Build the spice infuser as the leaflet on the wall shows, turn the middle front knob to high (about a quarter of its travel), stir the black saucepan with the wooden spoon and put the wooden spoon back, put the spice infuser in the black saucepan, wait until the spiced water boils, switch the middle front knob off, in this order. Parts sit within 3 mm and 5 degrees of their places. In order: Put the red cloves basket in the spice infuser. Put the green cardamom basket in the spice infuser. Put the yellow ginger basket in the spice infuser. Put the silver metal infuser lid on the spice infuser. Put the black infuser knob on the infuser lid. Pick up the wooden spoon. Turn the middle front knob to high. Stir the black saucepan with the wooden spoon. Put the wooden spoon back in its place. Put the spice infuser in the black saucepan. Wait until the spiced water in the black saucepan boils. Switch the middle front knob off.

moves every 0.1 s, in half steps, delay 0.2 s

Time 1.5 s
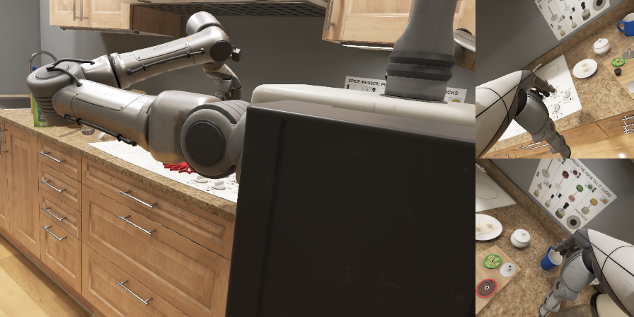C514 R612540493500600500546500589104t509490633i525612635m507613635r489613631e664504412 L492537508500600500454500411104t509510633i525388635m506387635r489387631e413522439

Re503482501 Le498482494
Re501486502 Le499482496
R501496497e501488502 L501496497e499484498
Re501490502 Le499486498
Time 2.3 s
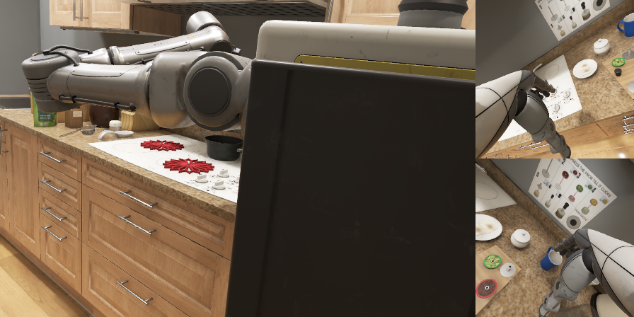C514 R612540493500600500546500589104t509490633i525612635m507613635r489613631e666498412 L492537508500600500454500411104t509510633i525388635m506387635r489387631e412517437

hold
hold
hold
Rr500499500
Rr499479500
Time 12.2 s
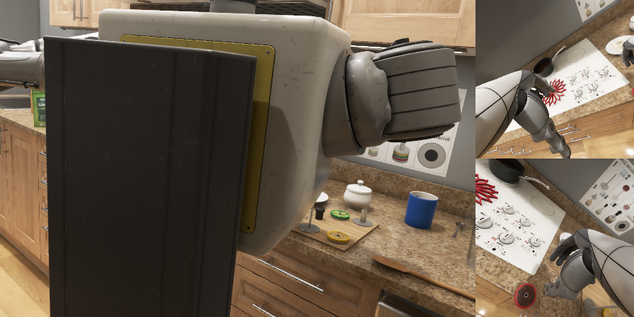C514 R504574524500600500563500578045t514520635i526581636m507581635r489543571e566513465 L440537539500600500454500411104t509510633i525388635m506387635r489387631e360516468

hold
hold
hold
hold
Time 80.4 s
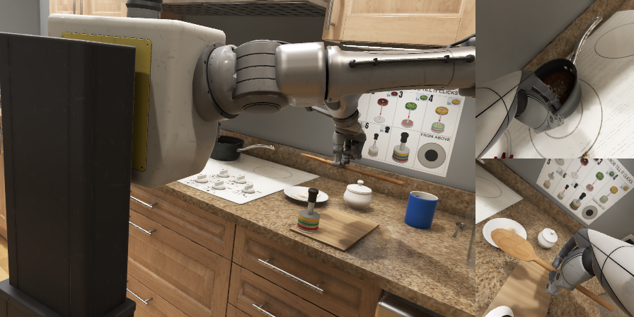C514 R575563506500600500566500575000t518539622i519561624m507549568r489547560e602491414 L475588655500600500425500434006t517461634i525438635m506438635r489437632e403537567

Rt498506498 Lt500501500i500505500m500505500
Rt498506498 Lt501487495i499507497m500504498r500501500
Rt498506498 Lt503473488i497514493m500507495r500503499
Rt498506498 L497500497t505462480i496519490m499510494r500504498
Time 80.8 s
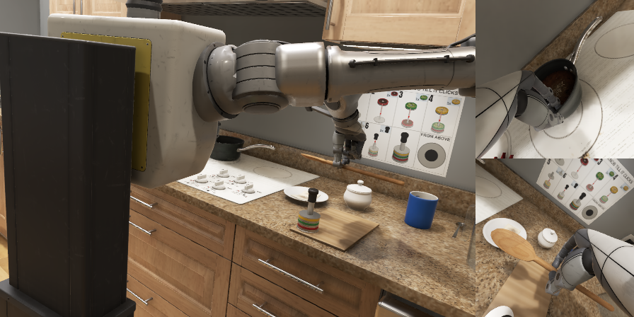C514 R575563506500600500566500575000t518539622i519561624m507549568r489547560e602491414 L475588655500600500425500434001t517460634i525443636m507442636r489436631e403537567

Rt498506498 Lt505464481m499510494r500504499
Rt498506498 Lt504464481m499511494
Rt498506498 Lt504465481
Rt498506498 Lt504465481r500504499
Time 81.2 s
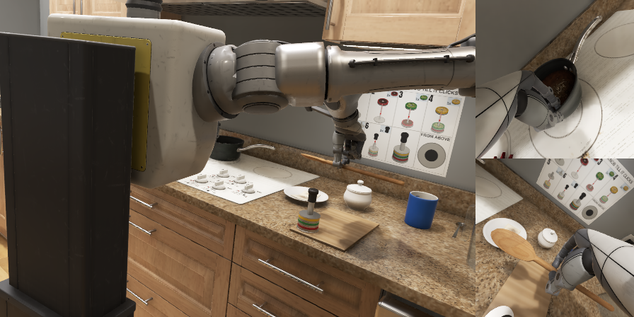C514 R575563506500600500566500575000t518539622i519561624m507549568r489547560e602491414 L474588655500600500425500434000t517457634i525443635m506442635r489438631e403537567

Rt498506498 Lt504464482
Rt498506498 Lt504465482
Rt498506498 Lt504465482r500505498
Rt498506498 Lt504465481
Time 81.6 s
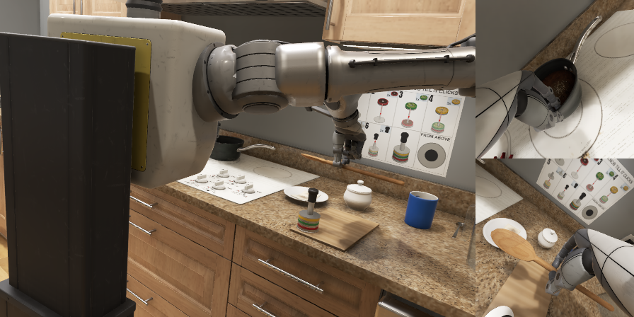C514 R575563506500600500566500575000t518539622i519561624m507549568r489547560e602491414 L474588655500600500425500434000t517457634i525443635m507442635r489438631e403537567

Rt498506498 Lt504465482
Rt498506498 Lt504465482
Rt498506498 L499498498t504465482
Rt498506498 L501496497t504465482
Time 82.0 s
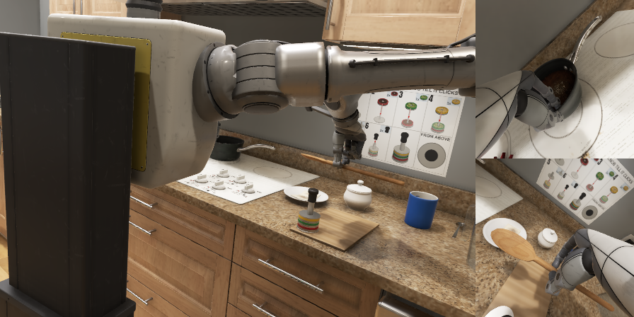C514 R575563506500600500566500575000t518539622i519561624m507549568r489547560e602491414 L474588655500600500425500434000t517457634i525443635m507442635r489438631e403537567

Rt498506498 Lt504464482m499510495
Rt498506498 Lt504465482
Rt498506498 Lt504464482
Rt498506498 Lt504464481
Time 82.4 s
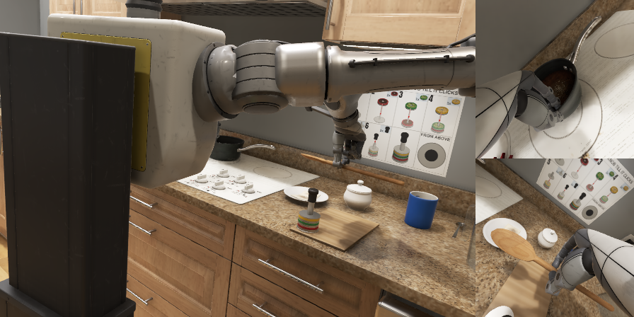C514 R575563506500600500566500575000t518539622i519561624m507549568r489547560e602491414 L475588655500600500425500434000t517457634i525443635m506442635r489438631e404537567

Rt498506498 L493496494t504464481
Rt498506498 L484494487t504465481
Rt498506498 L472494477498500501500t504465481i496519490
Rt498506498 L457494465t504465481
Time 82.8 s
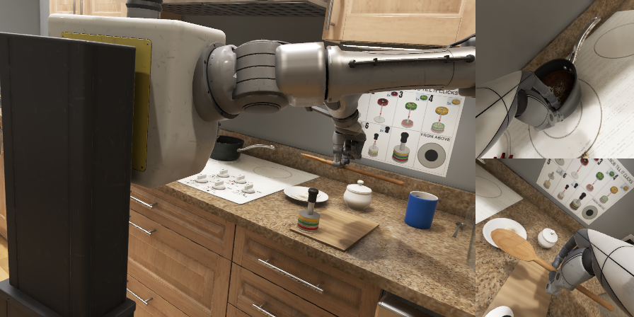C514 R575563506500600500566500575000t518539622i519561624m507549568r489547560e602491414 L474588654500600500425500434000t517457634i525443635m506442635r489438631e401537567

Rt498506498 L449494457t504465482
Rt498506498 L446494454t503466482i497520490
Rt498506498 L447494452t503466482i498521490
Rt498506498 L447496452t503466482
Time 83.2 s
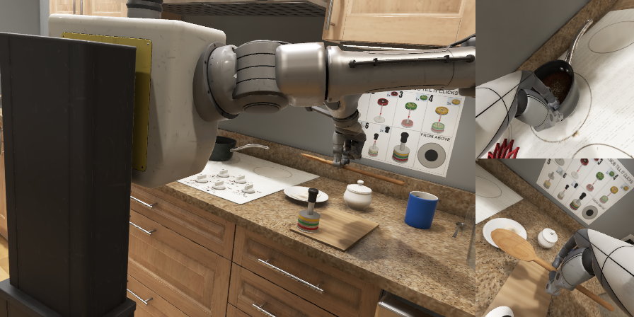C514 R575563506500600500566500575000t518539622i519561624m507549568r489547560e602491413 L464588646500600500425500434000t517457633i524442635m506442635r489440630e386541564

Rt498506498 L448496454t503465482
Rt498506498 L448496454t503466482
Rt498506498 L448494454t503466482
Rt498506498 L446494454t503466482
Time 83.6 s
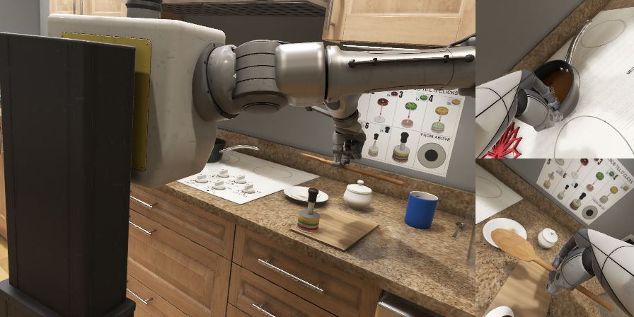C514 R575563506500600500566500575000t518539622i519561624m507549568r489547560e602491414 L453588636500600500425500434000t517456633i523442635m506442635r489440630e370542559

Rt498506498 L445494452t503466482
Rt498506498 L447494452t502466482r500502500
Rt498506498 L448496454t502466482
Rt498506498 L448496454t502466482
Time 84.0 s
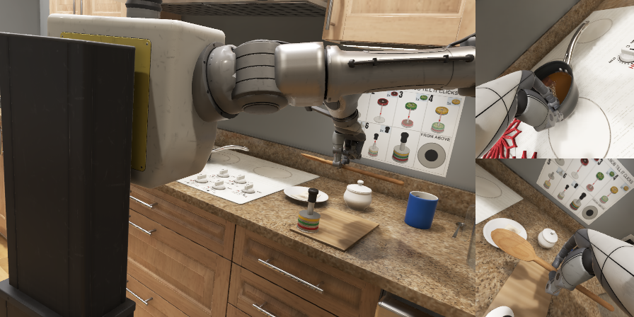C514 R575563506500600500566500575000t518539622i519561624m507549568r489547560e602491414 L442588627500600500425500434000t517456633i523442635m506442635r489441630e356541552

Rt498506498 L451496455t502466482r500503499
Rt498506498 L454496458t502466482e453476473
Rt498506498 L458496463t502466482
Rt498506498 L466498468t502466482
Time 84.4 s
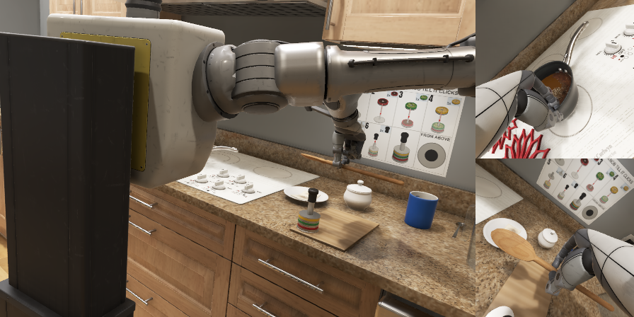C514 R575563506500600500566500575000t518539622i519561624m507549568r489547560e602491414 L432588617500600500425500434000t517456633i523442635m506442635r489441630e344537545

Rt498506498 L479498478t500482493i499511496m500505498r500501500
Rt498506498 Lt500500501i500501500m500501500r500500501
Rt498506498 L497498497t500501500i500499500m500499500r500499500
Rt498506498
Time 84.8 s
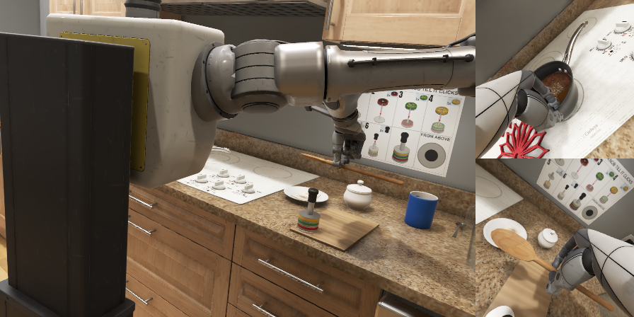C514 R574563506501600500566500575000t518539622i519561624m507549568r489547560e602491414 L427588613500600500425500434000t517458634i523441636m506442635r489441631e338534541

Rt498506498 Lt500500499i500499500m500499500r500498499
Rt498506498 Lm500499500r500498500
Rt498506498 Lt499504499i499495499m500495499r500495500
Rt498506498 Lt499509500i500491499m500490500r500491501
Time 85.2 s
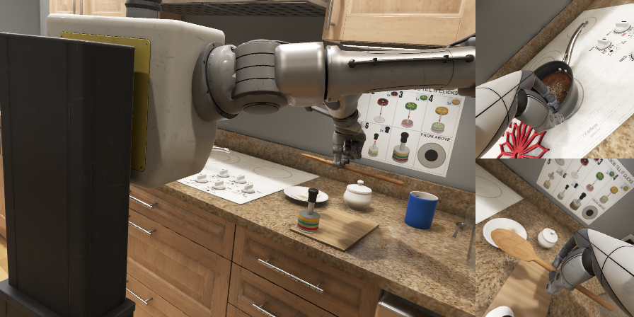C514 R575563506500600500566500575000t518539622i519561624m507549568r489547560e602491414 L427588613500600500425500434003t517459634i523439636m506441635r489439630e338534541

Rt498506498 Lt498511500i501488499m500488500r500489501
Rt498506498 Lt498509501i502491501m501491501r500491501
Rt498506498
Rt498506498
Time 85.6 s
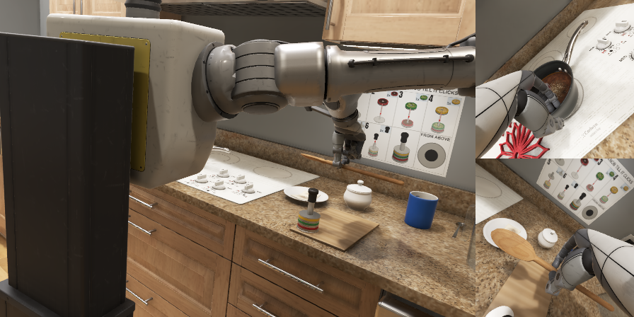C514 R575563506501600500566500575000t518539622i519561624m507549568r489547560e602491414 L427588613500600499425499434026t515470634i524427635m506428635r489427631e339534541

Rt498506498 Lm500499500
Rt498506498
Rt498506498
Rt498506498
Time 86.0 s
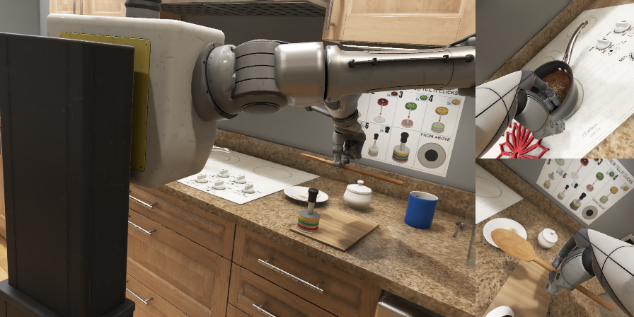C514 R575563506501600500566500575000t518539622i519561624m507549568r489547560e602491414 L427588613500600499425499434030t515472634i525426636m507426635r489426632e339534541

Rt498506498
Rt498506498 L502482495t500503500i500498500m500497500r500497500
Rt498506498 L507456491t499506500i500494500m500494500r500494500
Rt498506498 L526440477500498500500t499509500i500491500m500491500r500491500
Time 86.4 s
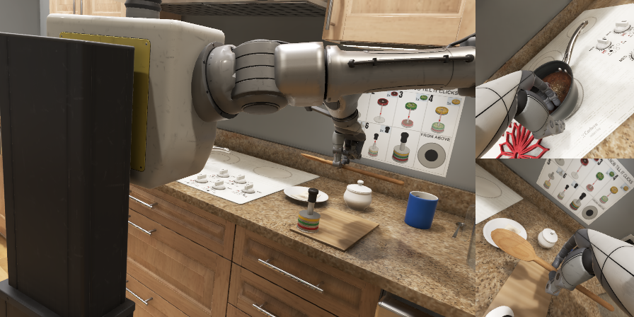C514 R575563506501600500566500575000t518539622i519561624m507549568r489547560e602491414 L427587613500600499425499434031t515473634i525425636m507426635r489425632e338534542

Rt498506498 L551442459500496500500t499508500i500492500m500492500r500492500
Rt498506498 L572458442500494500500
Rt498506498 L584480434500494500500
Rt498506498 L587494430500494500500
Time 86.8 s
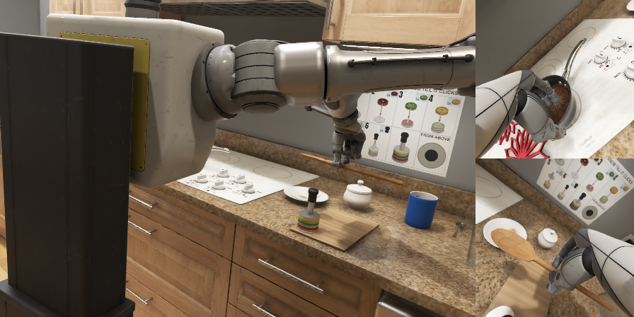C514 R574563506501600500566500575000t518539622i519561624m507549568r489547560e602491414 L437576605500600500427500432050t513482634i525416636m507416635r489415632e341532544

Rt498506498 L587496430500494500500
Rt498506498 L587498430499494498500
Rt498506498 L587498430499496498500
Rt498506498 L587498430500496500500
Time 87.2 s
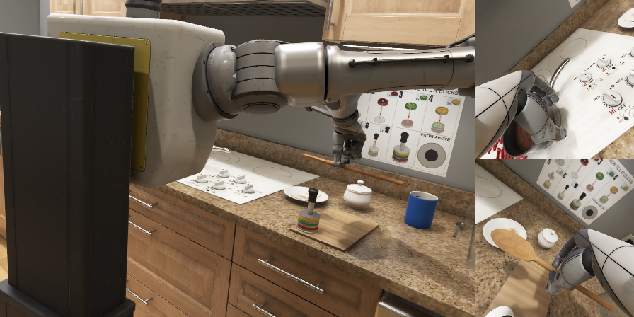C514 R575563506501600500566500575000t518539622i519561624m507549568r489547560e602491414 L455575591500600500430500428051t513483634i525416636m507415635r489415632e353542550

Rt498506498 L587498430500494500500
Rt498506498 L587498430500494500500
Rt498506498 L587500430500494500500
Rt498506498 L581512433500496500500
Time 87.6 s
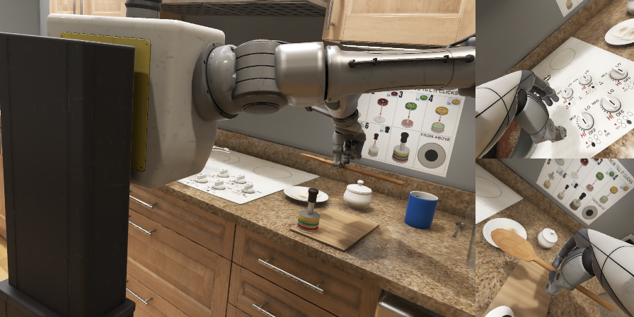C514 R575563506501600500566500575000t518539622i519561624m507549568r489547560e602491414 L474575576500600500433500425051t513483634i525416636m507415635r489415632e372552555

Rt498506498 L573532440500496500500
Rt498506498 L554546456
Rt498506498 L527548475502498499500
Rt498506498 L506538489e503516490
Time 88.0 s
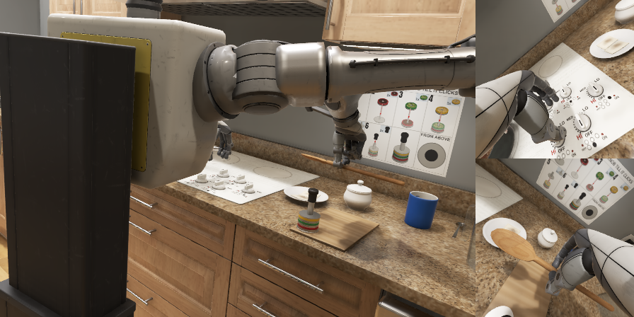C514 R575563506500600500566500575000t518539622i519561624m507549568r489547560e602491414 L490581564500600500436500423051t513483634i525415636m507415635r489415632e390561555

Rt498506498 L499518496499500498500e497504497
Rt498506498
Rt498506498
Rt498506498
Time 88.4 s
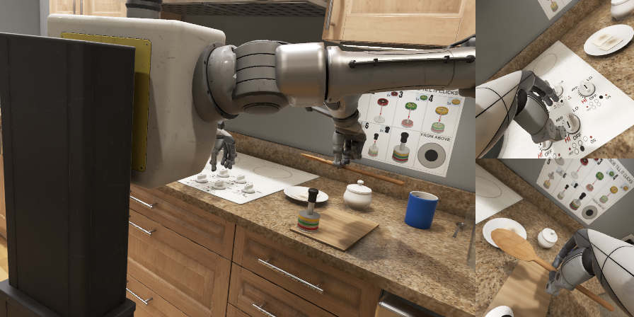C514 R575563506500600500566500575000t518539622i519561624m507549568r489547560e602491414 L492586563500600500436500423051t513483634i525415636m507415635r489415632e390563553

Rt498506498
Rt498506498
Rt498506498 L496498501
Rt498506498
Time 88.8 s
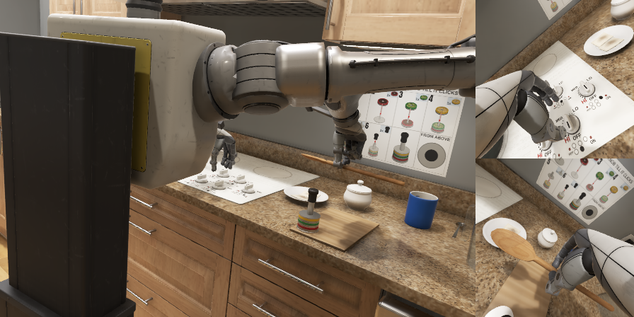C514 R575563506500600500566500575000t518539622i519561624m507549568r489547560e602491414 L492586563500600500436500423051t513483634i525415636m507415635r489415632e390563553

Rt498506498
Rt498506498
Rt497506498
Rt497506498 L497502499t500499500i500501500m500501500r500501500
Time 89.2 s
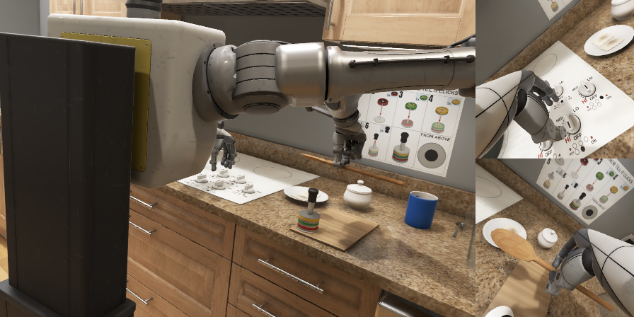C514 R575563506500600500566500575000t518539622i519561624m507549568r489547560e602491414 L491586563501600500436500423051t513483634i525415636m507415635r489415632e390563553

Rt497506498 L495522498
Rt497506498 L492540497
Rt497506498 L493544498501498502500
Rt497506498 L496540500
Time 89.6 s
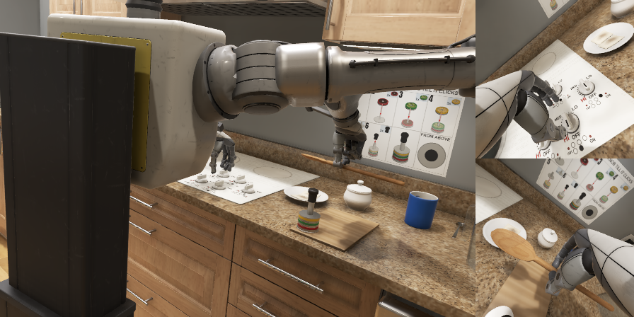C514 R575563506500600500566500575000t518539622i519561624m507549568r489547560e602491414 L491591563500600500436500423050t513482634i525416636m507416635r489415632e389565552

Rt497506498 L497534499
Rt497506498 L497528499
Rt497506498 L497518499
Rt497506498
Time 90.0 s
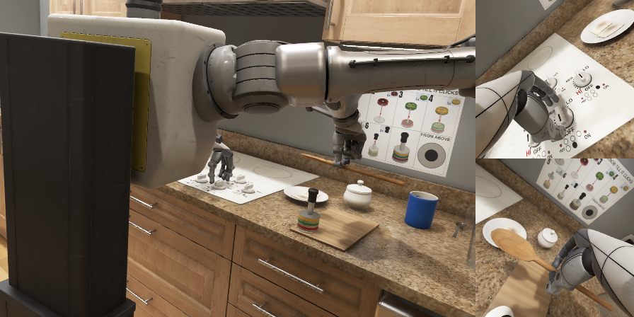C514 R575563506500600500566500575000t518539622i519561624m507549568r489547560e602491414 L491599563499600500437500422049t513482634i525416636m507416635r489416632e388568549

Rt497506498
Rt497506498 Lt500498500i500503500m500502500r500502500
Rt497506498 Lt501495500i500506500m500505500r500506500
Rt497506498 Lt501492500i500509500m500508500r500509500
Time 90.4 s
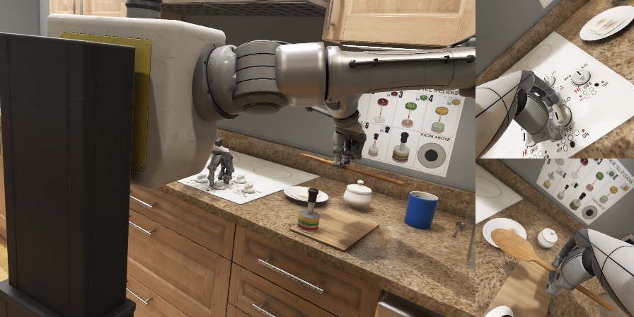C514 R575563506500600500566500575000t518539622i519561624m507549568r489547560e602491414 L491600563499600500437500422049t513482634i525417636m507417635r489416632e388569548

Rt497506498 Lt502490500m500510500r500510500
Rt497506498 Lt501496500i500507500m500505500r500506500
Rt497506498 L497498499t500501499i500502499m500505500r500504500
Rt497506498 Lt501485496i499510497m500503498r500504500
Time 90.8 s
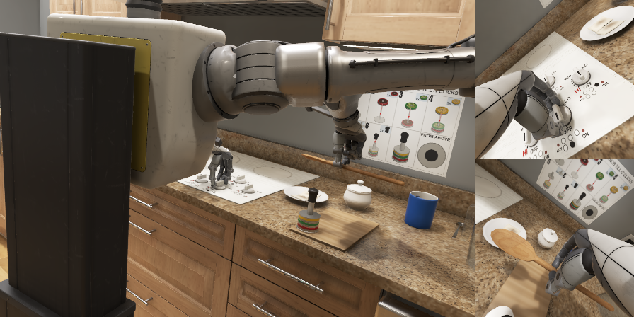C514 R575563506500600500566500575000t518539622i519561624m507549568r489547560e602491414 L491600563499600500437500422035t514476635i525424636m507426636r489427632e388569548

Rt497506498 Lt503470491i498517495m500507497
Rt497506498 Lt505459485i498523492m500509496
Rt497506498 Lt504460485i498524492
Rt497506498 L500498500499502498500t504461485i497526492m500504499r499501500
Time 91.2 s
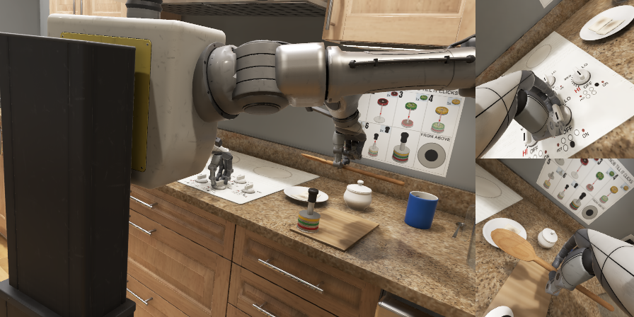C514 R575563506500600500566500575000t518539622i519561624m507549568r489547560e602491414 L490600563499600500437500422029t515473634i525425636m506431633r489431632e388569548

Rt497506498 L501498502499514498500t504465487i496525492m500500501
Rt497506498 L501496502500528500500t503469489i496521494m500498501
Rt497506498 L501496504502534499500t502475492i497512496m501500500
Rt497506498 L501498504500534500500t501481494i497509497m501499500
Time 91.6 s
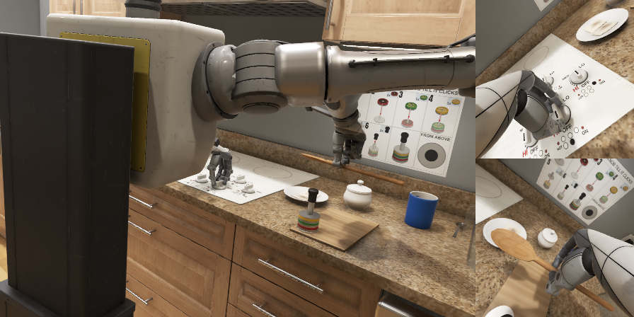C514 R575563506500600500566500575000t518539622i519561624m507549568r489547560e602491414 L490600562500600500429500429023t515471634i527430635m505433633r488432632e385567549

Rt497506498 L501498504500534500500t501485496i497507498m501498501e480464520
Rt497506498 L501498504500534500500t501487497i498506498
Rt497506498 L501496502500536500500t501488498i498505499m501497502
Rt497506498 L501496502499536498500t501489498
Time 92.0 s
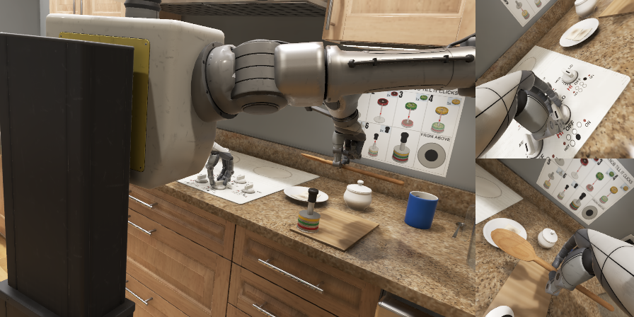C514 R575563506500600500566500575000t518539622i519561624m507549568r489547560e602491414 L490600562499600500414500449024t515472634i526430635m506433633r488432632e380560553

Rt497506498 L501498502499534498500t501488497m501497501
Rt497506498 L501498502500534500500t501489497i498504499
Rt497506498 L503498501500534500500t501490498
Rt497506498 L503498501499534498500t501490497
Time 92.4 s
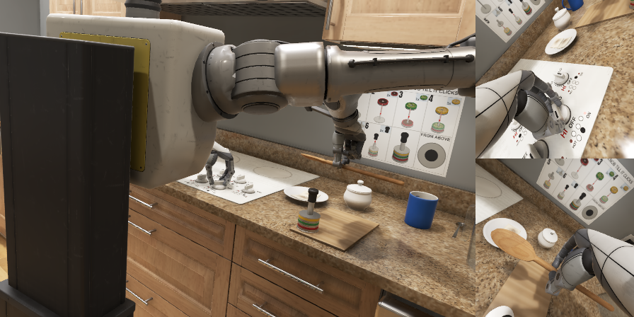C514 R575563506501600500566500575000t518539622i519561624m507549568r489547560e602491414 L490600563499600500404499473025t515472634i527430635m506433633r488432632e378553556

Rt497506498 L503498501499534498500t501488497i498506498
Rt497506498 L503496501500532500500t501487497
Rt497506498 L502496499500520500500t501484496i497507498m501498501
Rt497506498 Lt501483496i497508498m501499501
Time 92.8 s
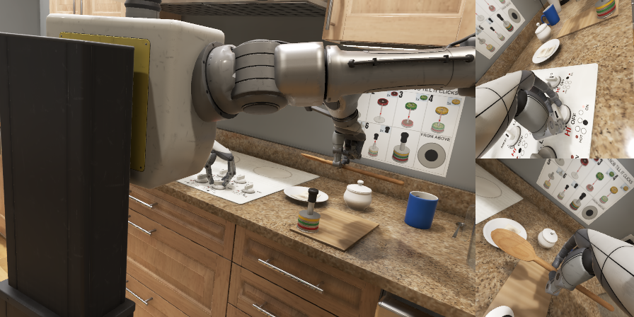C514 R575563506501600500566500575000t518539622i519561624m507549568r489547560e602491414 L490600563500600500400500498025t515472634i527430635m506433633r488432632e377546560

Rt497506498 Lt501483496
Rt497506498 Lt502481495i497510497m501501500r500503500
Rt497506498 L499498498t501483495m501501500
Rt497506498 Lt501483495
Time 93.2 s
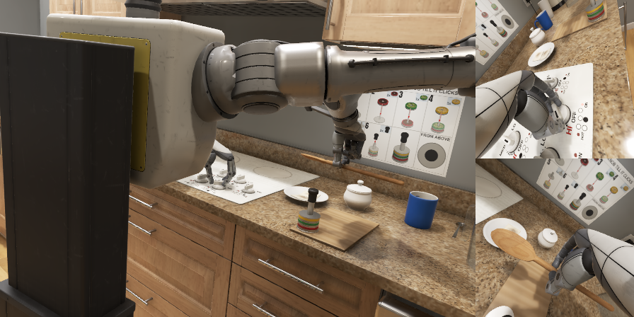C514 R575563506501600500566500575000t518539622i519561624m507549568r489547560e602491414 L490600563500600500400500501024t515471634i526429635m506433633r488432632e377545560

Rt497506498 Lt501483495
Rt497506498 Lt501483495
Rt497506498 L499498498t501483495
Rt497506498 Lt501483495
